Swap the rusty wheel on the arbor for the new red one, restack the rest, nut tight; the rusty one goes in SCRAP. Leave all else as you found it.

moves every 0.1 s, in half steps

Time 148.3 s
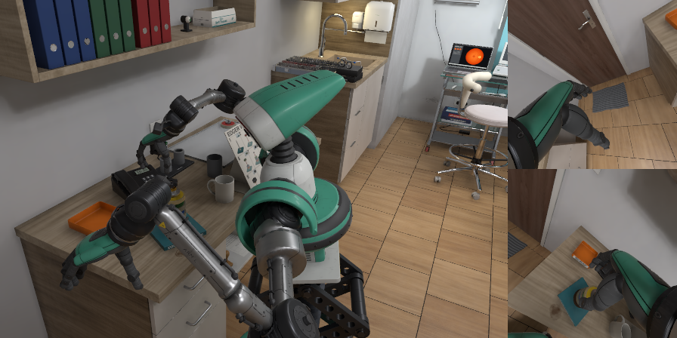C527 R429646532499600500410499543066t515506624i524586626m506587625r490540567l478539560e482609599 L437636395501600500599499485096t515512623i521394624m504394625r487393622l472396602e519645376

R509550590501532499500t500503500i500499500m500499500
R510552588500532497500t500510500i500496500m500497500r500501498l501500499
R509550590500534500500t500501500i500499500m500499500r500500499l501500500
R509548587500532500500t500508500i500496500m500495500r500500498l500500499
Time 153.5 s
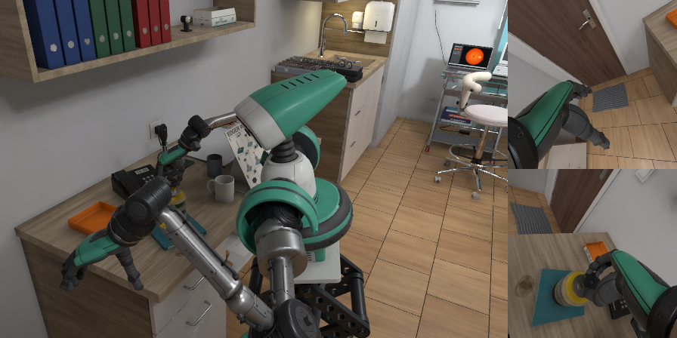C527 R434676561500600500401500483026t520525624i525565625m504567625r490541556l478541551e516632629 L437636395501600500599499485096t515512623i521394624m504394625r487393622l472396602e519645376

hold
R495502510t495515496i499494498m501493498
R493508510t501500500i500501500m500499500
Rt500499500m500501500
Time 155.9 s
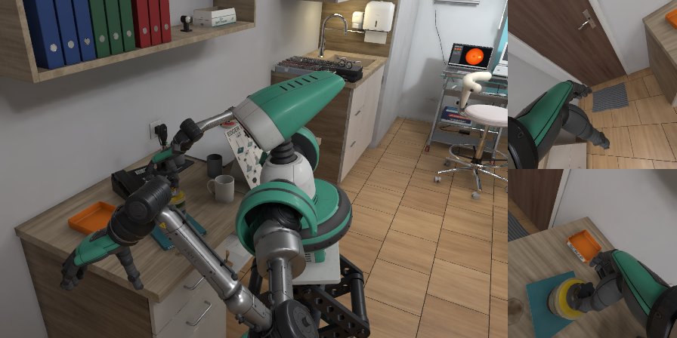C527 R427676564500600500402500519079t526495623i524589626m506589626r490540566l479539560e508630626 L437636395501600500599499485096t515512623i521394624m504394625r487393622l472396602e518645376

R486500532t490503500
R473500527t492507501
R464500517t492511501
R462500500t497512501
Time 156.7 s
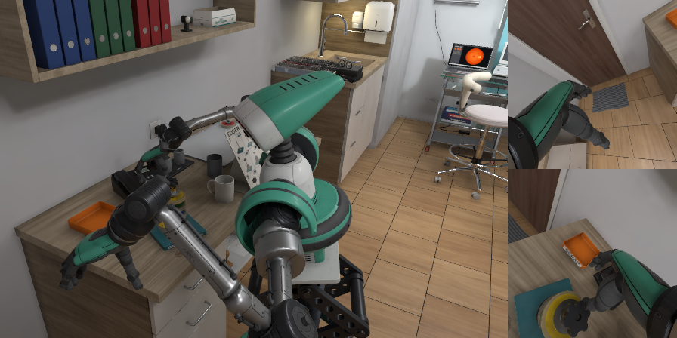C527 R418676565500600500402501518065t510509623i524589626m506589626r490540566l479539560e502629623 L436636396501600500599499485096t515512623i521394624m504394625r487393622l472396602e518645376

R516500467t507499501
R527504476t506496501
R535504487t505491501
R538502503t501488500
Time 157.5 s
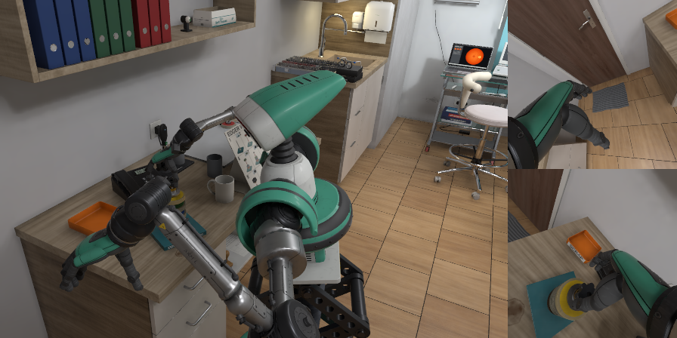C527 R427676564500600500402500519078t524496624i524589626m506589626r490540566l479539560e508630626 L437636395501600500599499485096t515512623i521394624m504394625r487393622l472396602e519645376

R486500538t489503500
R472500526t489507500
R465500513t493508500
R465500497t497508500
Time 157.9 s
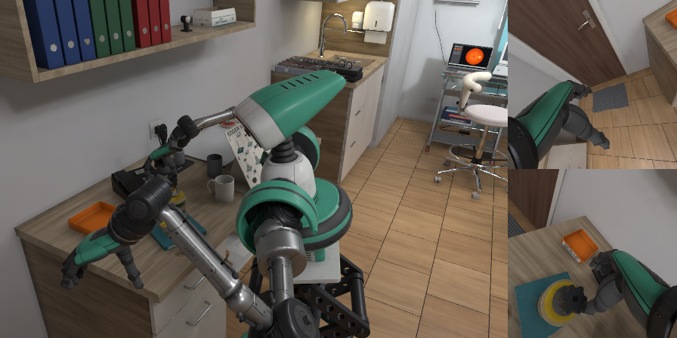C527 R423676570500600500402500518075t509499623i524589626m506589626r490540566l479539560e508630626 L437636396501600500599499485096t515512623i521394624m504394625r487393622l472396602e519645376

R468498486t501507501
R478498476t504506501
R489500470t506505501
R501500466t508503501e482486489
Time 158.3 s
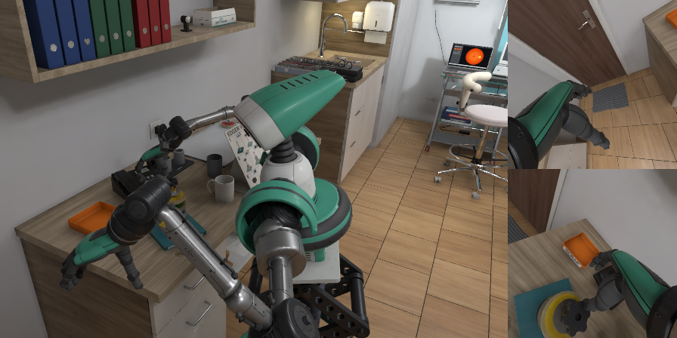C527 R418676566500600500402500518067t508507624i524589626m506589626r490540566l479539560e502629623 L437636396501600500599499485096t515512623i521394624m504394625r487393622l472396602e518645376

R514500468t508500501e486490491
R515500478t508496500e493498495
Rt506493500e496504498
R504500499t503491500
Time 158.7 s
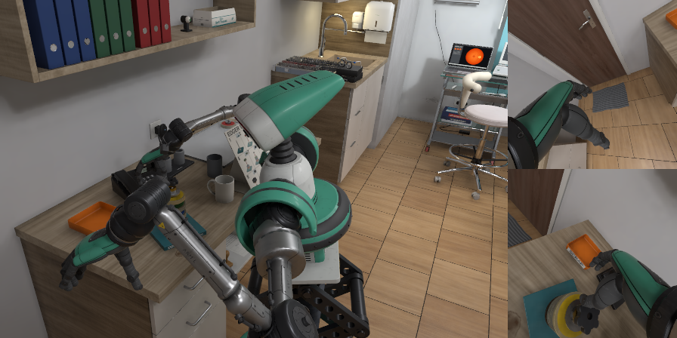C527 R419676561500600500402500518064t517510625i524589626m506589626r490540566l479539560e500628622 L436636395501600500599499485096t515512623i521394624m504394625r487393622l472396602e518645376

Rt501492500
Rt499492499
Rt498492499
R506500500t497492499
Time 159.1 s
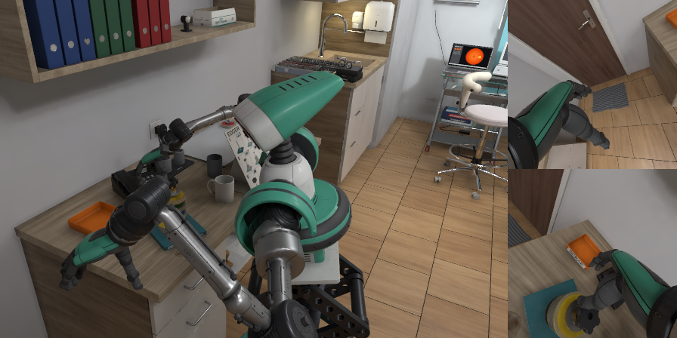C527 R419676561500600500402500518067t519507625i524589626m506589626r490540566l479539560e500628622 L436636395501600500599499485096t515512623i521394624m504394625r487393622l472396602e518645376

R517500498t496492499
R530500494t495492499
R535500503t493491499
R536500516t491492499
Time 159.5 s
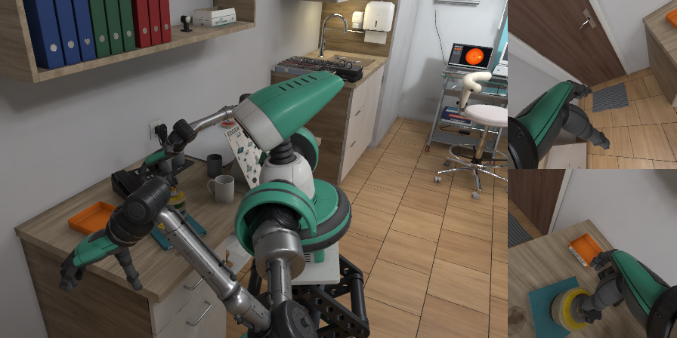C527 R423676560500600499402500519071t522503624i524589626m506589626r490540566l479539560e502628623 L436636395501600500599499485096t515512623i521394624m504394625r487393622l472396602e518645376

R529502528t489495499
R517500536t489499499
R503500538t490503499
R487500536t492506500
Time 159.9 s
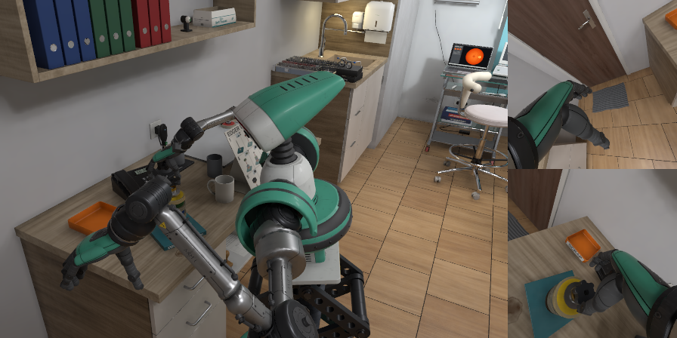C527 R427676566500600499402500519078t513496623i524589626m506589626r490540566l479539560e509630626 L437636395501600500599499485096t515512623i521394624m504394625r487393622l472396602e518645376

R476500527t495507500
R468498518t498508501
R467498503t501507501e481490491
R469500490t503507501
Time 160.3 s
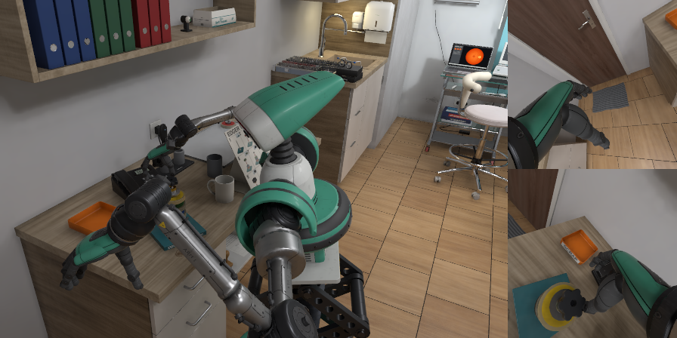C527 R421676570501600500402501518073t508501623i524589626m506589626r490540566l479539560e507630626 L437636396501600500599499485096t515512623i521394624m504394625r487393622l472396602e518645376

R477500478t505506501
R486500470t506505501
R499500466t507503500
R511500465t508500500
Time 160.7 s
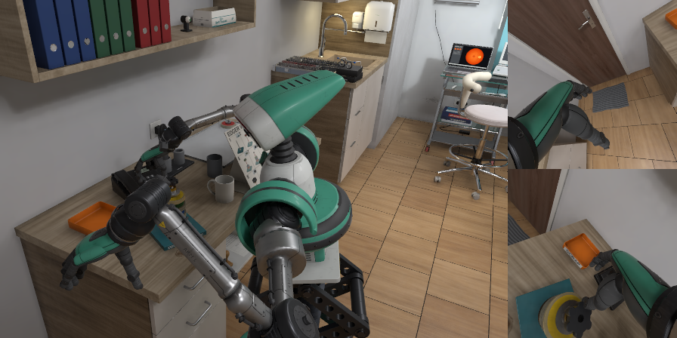C527 R418676564500600500402500518064t510510624i524589626m506589626r490540566l479539560e501628623 L436636396501600500599499485096t515512623i521394624m504394625r487393622l472396602e518645376

R525500471t508496500
R536500483t506492500
R540500499t502490500
R536500513t498489500
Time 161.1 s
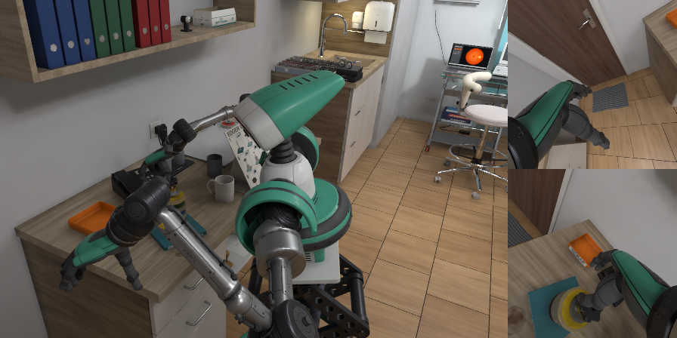C527 R423676560500600499402500518063t523511624i524589626m506589626r490540566l479539560e502628623 L436636395501600500599499485096t515512623i521394624m504394625r487393622l472396602e519645376

R529500525t494489500
R520502536t492491500
R504500540t491496500
R490500536t490503500
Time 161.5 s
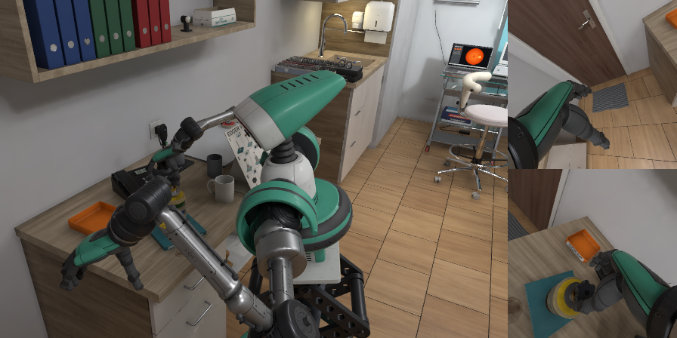C527 R427676566500600500402500519080t520494624i524589626m506589626r490540566l479539560e509630626 L437636395501600500599499485096t515512623i521394624m504394625r487393622l472396602e518645376

R476500527t491507500
R468498518t495509500
R466498501t499508500
R471498489t501506500e471488486
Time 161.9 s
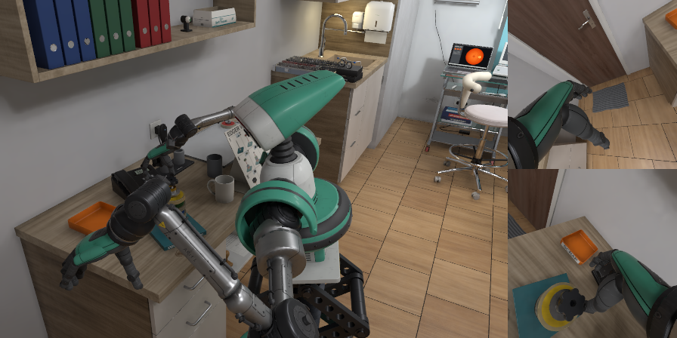C527 R421676570501600499402501518071t510503623i524589626m506589626r490540566l479539560e507630626 L436636396501600500599499485096t515512623i521394624m504394625r487393622l472396602e518645376

R480498478501500501500t503504501e474484486
R487498471t504502501
R499498466t505500501
R511502468t504498500
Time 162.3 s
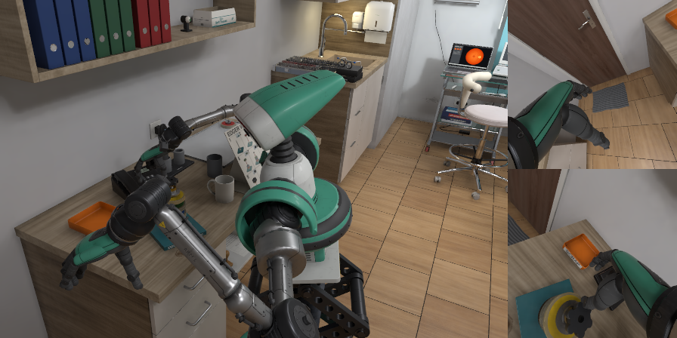C527 R418675564500600500402500518064t513510624i524589626m506589626r490540566l479539560e501628622 L436636395501600500599499485096t515512623i521394624m504394625r487393622l472396602e519645376

R524502476t504495500
R533500486t502493500
R538500500t499492500
R536500513t496492499
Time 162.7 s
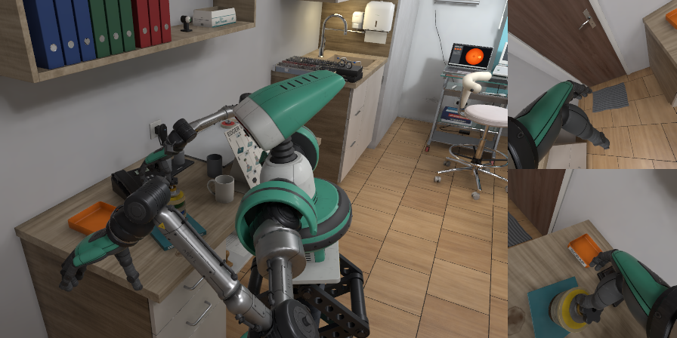C527 R423675560500600500402500518067t522507625i524589626m506589626r490540566l479539560e502628623 L436636395501600500599499485096t515512623i521394624m504394625r487393622l472396602e519645376

R529500525t493493499
R517500536t491497499
R503500538t491502500
R490500536t492505500
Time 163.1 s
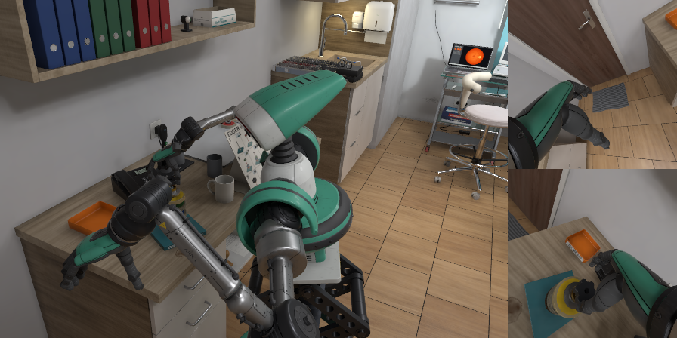C527 R427675566500600500402500518077t514497624i524589626m506589626r490540566l479539560e509630626 L437636395501600500599499485096t515512623i521394624m504394625r487393622l472396602e519645376

R500498527t496507500
R522496518t499507500
R535492487t502503501
R535490455t504501501
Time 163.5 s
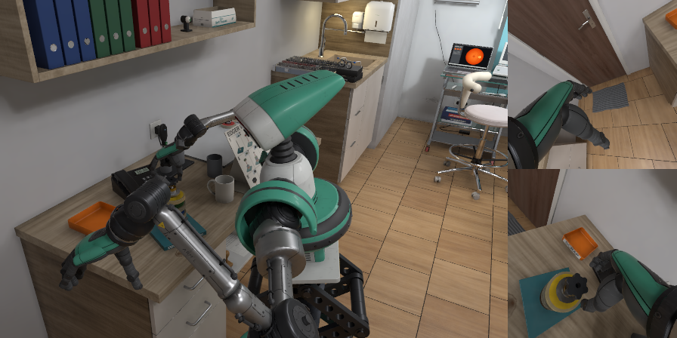C527 R430675568500600500402500518070t511504624i524589626m506589626r490540566l479539560e513631628 L436636396501600500599499485096t515512623i521394624m504394625r487393622l472396602e518645376

R520494457
R507498480
hold
hold
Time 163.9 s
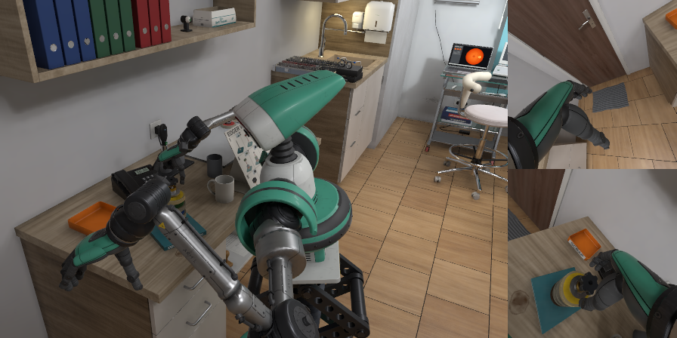C527 R433674563500600500402500518070t514504625i524589626m506589626r490540566l479539560e510630627 L436636395501600500599499485096t515512623i521394624m504394625r487393622l472396602e518645376

hold
hold
hold
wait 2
Rt501503500i500496500m500496500
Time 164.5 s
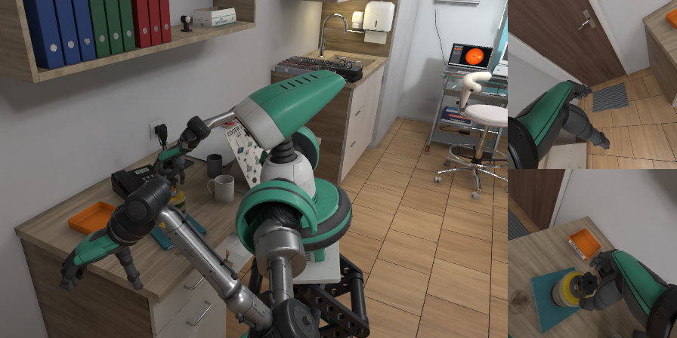C527 R433674563500600500402500518070t514504625i524589626m506589626r490540566l479539560e510630627 L437636395501600500599499485096t515512623i521394624m504394625r487393622l472396602e519645376

Rt501509500i500490500m500490500
Rt500511500i500488500m500488500
Rt500510500i500488500m500488500
Rt500510500i500489500m500489500
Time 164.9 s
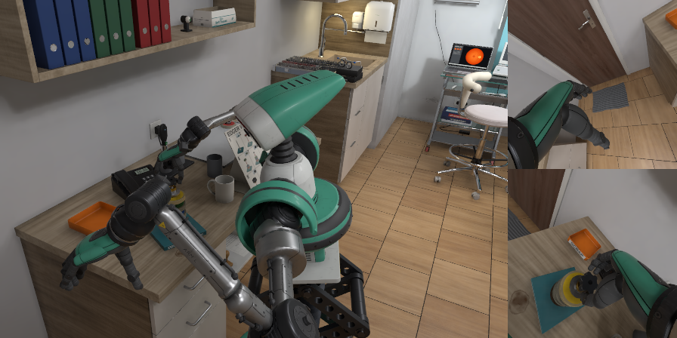C527 R433674563500600500402500518046t515515625i524576626m506576626r490540566l479539560e510630627 L437636395501600500599499485096t515512623i521394624m504394625r487393622l472396602e519645376

Rt500509500i500494500m500494500
Rt500501499m500498499
Rt501510498i499494499m500494498r500500498l500500499
Rt502521495i498489497m499489496r500500497l501500497
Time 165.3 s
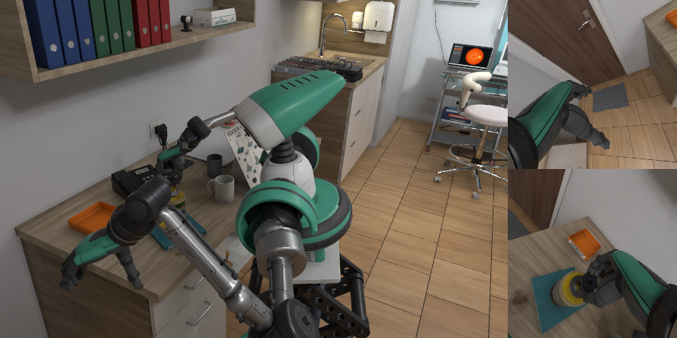C527 R433674563500600500402500518036t515519624i524571626m506571625r490540566l478539559e510630627 L437636395501600500599499485096t515512623i521394624m504394625r487393622l472396602e519645376

Rt502525493i498487496m499488495r500500497
Rt501523494i499489497m500489496r500500497l501501497
Rt501524494i499487497m500488496r500500497
Rt501522495i499488498m500488497r500500497l500500498
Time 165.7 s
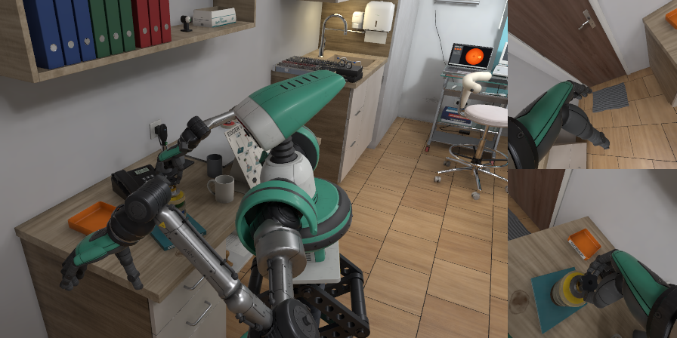C527 R433674563500600500402500518034t515520624i524569625m506569625r490540562l479540556e510630627 L437636395501600500599499485096t515512623i521394624m504394625r487393622l472396602e519645376

Rt501521495i499489498m499489497r500500497l500500498
R500496500t501519496i499490498m500490497l500500498
R501488499t501516497i499492498m500492498r500501497l500501498
R501476499t501514497i499493498m500493498l500501498
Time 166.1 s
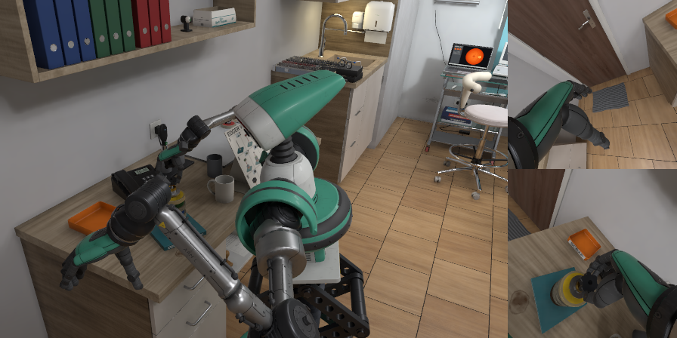C527 R433673563500600500402500518034t515520624i524569626m507569625r490540558l479540553e510629627 L437636395501600500599499485096t515512623i521394624m504394625r487393622l472396602e519645376

R500464500t501512498i499494498
R500460500t501511498m499494498r500501499l500501499
R501464499i499494499e499484496
R501472501t501513498r500502499e503484497
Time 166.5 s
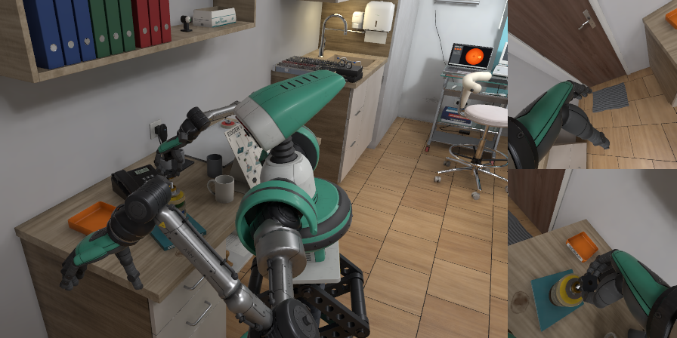C527 R433665562500600500402500518035t515519624i524569625m506569626r490541557l478542551e510627626 L437636395501600500599499485096t515512623i521394624m504394625r487393622l472396602e519645376

R501484501t501514498i499493499m500493498
hold
hold
R500500500t501513497i499494498m500494498
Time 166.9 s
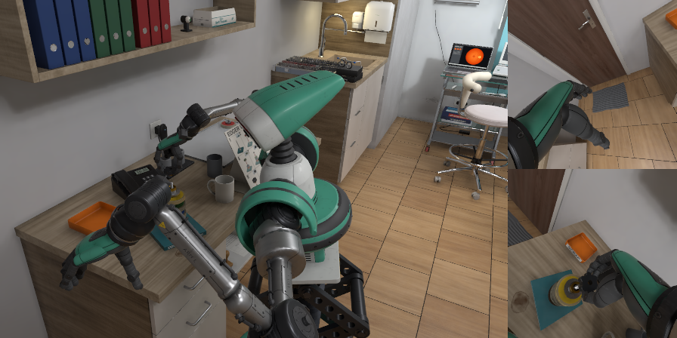C527 R433663563500600500402500518035t515519625i524569626m506569626r490543556l478542551e510625626 L436636395501600500599499485096t515512623i521394624m504394625r487393622l472396602e518645376

R503500506t500512498
R506500519t500511498
R513506535t501514498
R520518552t501516497i499493499m500493498
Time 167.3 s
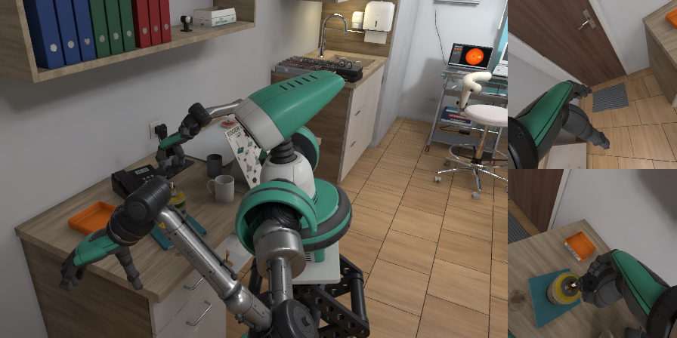C527 R434664567500600500402500518035t515519624i524569625m506569625r490543556l478542551e514627628 L436636395501600500599499485096t515512623i521394624m504394625r487393622l472396602e518645376

R523536560500498500500
R522558556t501515497
R519576550t501514497
R518584549
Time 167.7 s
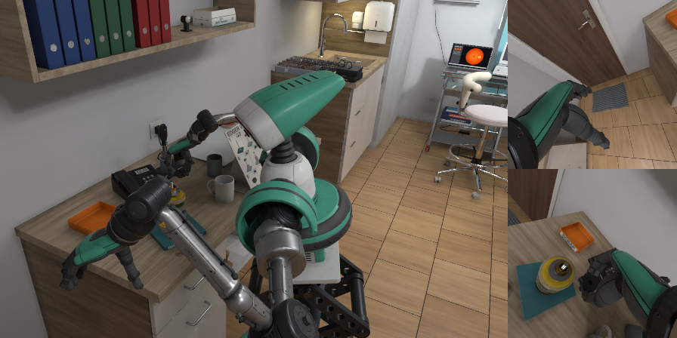C527 R439676579500600500402500517035t515520624i523569626m506569626r490543556l478542551e528636631 L437636396501600500599499485096t515512623i521394624m504394625r487393622l472396602e518645376

R516586547500498500500t501513498
R518584546t501512498i500494498m500494498
R519584548
R518584549501498501500
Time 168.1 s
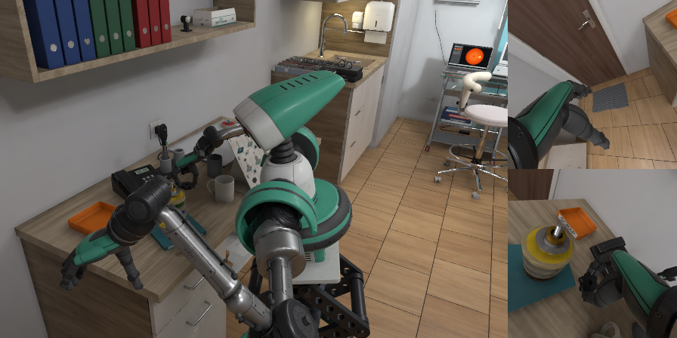C527 R443695589500600500401500516035t515519624i524569625m507569626r490543556l478542551e540641631 L437636395501600500599499485096t515512623i521394624m504394625r487393622l472396602e518645376

R516584547t501514497i499493499m499493498
R515584543t501515497
R513582532
R508572517
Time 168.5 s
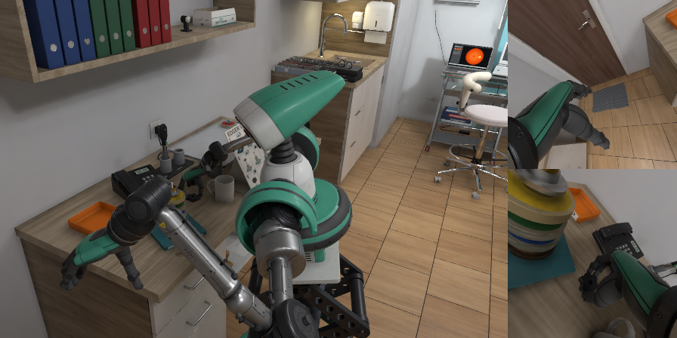C527 R447714598500600500401500515035t515520624i524569626m506569626r490543556l478542551e545643631 L437636395501600500599499485096t515512623i521394624m504394625r487393622l472396602e518645376

R501558507t501514497
R500542500
R501526499t500513498
R500510500
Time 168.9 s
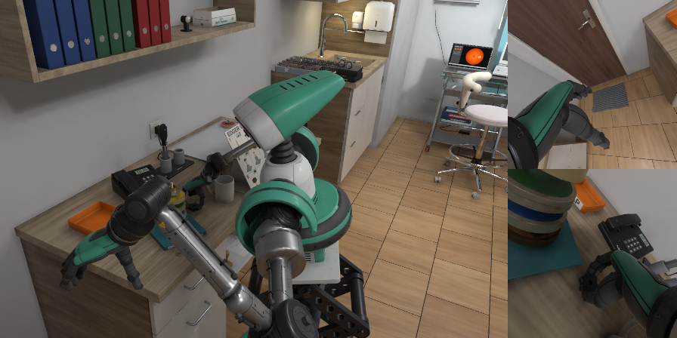C527 R447724599500600500401500515035t515520624i524569626m506569626r490543556l478542551e542644631 L436636395501600500599499485096t515512623i521394624m504394625r487393622l472396602e518645376

hold
Rt501513498i499494499m500494498
hold
Rt500508499i500496499m500496499
Rt500501500i500499500m500499500
Rt500499500i500501500m500501500
Rt500499500i500502500m500502500
Rt500498500i500502500m500502500
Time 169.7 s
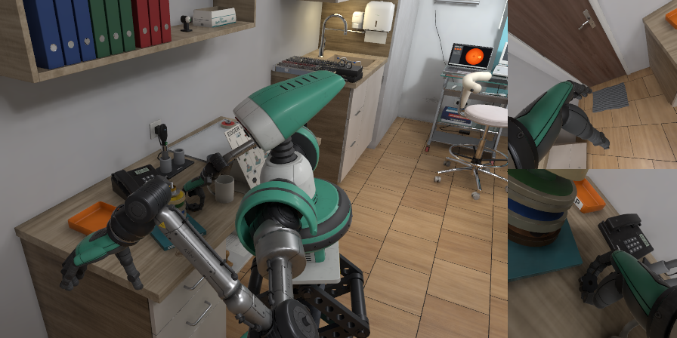C527 R447724599500600500401500515038t515517624i524570626m506570626r490543556l478542551e542644631 L437636395501600500599499485096t515512623i521394624m504394625r487393622l472396602e518645376

Rt500498500i500503500m500503500
R500500500t500494500i500509500m500509500r500499502l500499502
Rt500494500i500510500m500510500r500499504
Rt500497500r500497505l501498505
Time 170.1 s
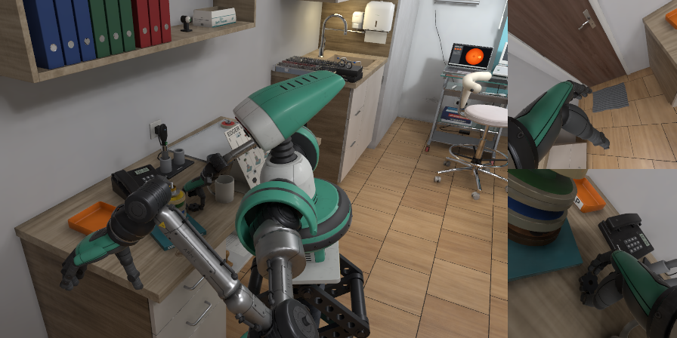C527 R447724599500600500401500515052t515512625i524579626m506579626r490542558l478541553e542644631 L437636395501600500599499485096t515512623i521394624m504394625r487393622l472396602e518645376

Rr500499506l500499504
Rt500501500l500500503
Rr500501503l500500502
Rr500500502
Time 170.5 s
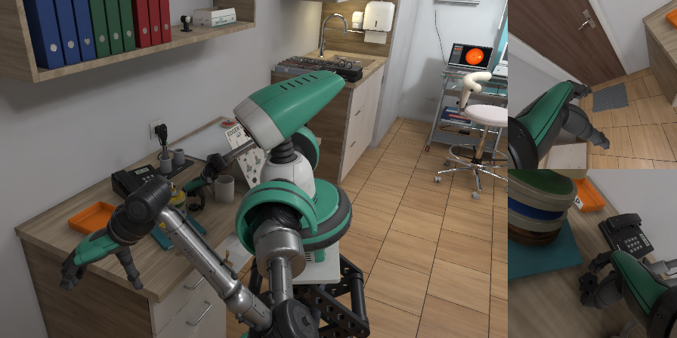C527 R447724599500600500401500515055t515512624i524582626m506582626r490541565l478540558e542644631 L437636395501600500599499485096t515512623i521394624m504394625r487393622l472396602e518645376

Rl500500501
R500494500r500500501l501500501
R500482500l501499502
R500474500l500499501
R500470500l500499501
